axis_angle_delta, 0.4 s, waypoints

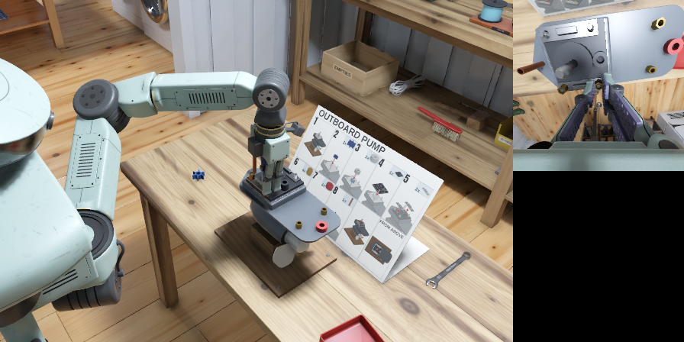R 674 32 261, 0 0 -100, -14 -99 0, 12. Base. Camera 112 -639 1008, 48 61 -63, 79 -61 0

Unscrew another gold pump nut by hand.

rotation: 0.00 0.00 1.00 25.3; gripper: 2.7
base: 0.0 0.0 0.0
